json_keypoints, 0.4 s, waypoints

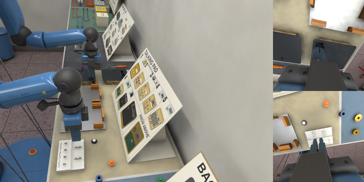R 390 -319 105, 5 -2 -100, -1 -100 2, 8. L 465 165 45, 0 0 -100, -100 1 0, 3. Base. Camera 420 -825 667, 25 77 -58, 97 -22 12
{"right": {"points": [384.7, -316.9, 224.4, 390.5, -304.6, 104.3, 390.2, -332.9, 104.8]}, "left": {"points": [464.7, 164.2, 164.8, 453.5, 164.8, 44.8, 476.2, 164.5, 44.9]}, "base": [0.0, 0.0, 0.000]}

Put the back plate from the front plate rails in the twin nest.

{"right": {"points": [384.7, -316.9, 224.3, 390.4, -304.2, 104.2, 390.2, -333.4, 104.7]}, "left": {"points": [465.8, 165.2, 149.6, 452.2, 165.0, 29.6, 478.6, 164.6, 29.5]}, "base": [0.0, -0.1, 0.000]}
